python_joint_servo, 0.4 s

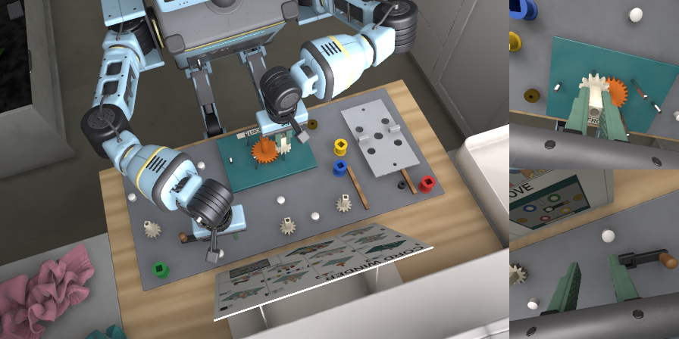R joints 135 22 -92 61 96 -95 47, 663 -173 87, 0 0 -100, -13 -99 0, 35. L joints 144 19 -92 99 -73 91 -100, 482 33 125, 0 0 -100, -1 -100 0, 14. Torso joints 247. Base. Camera 1017 -133 1062, -45 7 -89, 30 95 -8
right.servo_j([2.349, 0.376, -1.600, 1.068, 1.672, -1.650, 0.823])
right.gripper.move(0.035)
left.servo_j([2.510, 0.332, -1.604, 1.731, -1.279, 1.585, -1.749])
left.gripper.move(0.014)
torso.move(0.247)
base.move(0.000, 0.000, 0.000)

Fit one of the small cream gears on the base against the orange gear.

left.servo_j([2.504, 0.332, -1.608, 1.735, -1.285, 1.580, -1.748])
left.gripper.move(0.000)
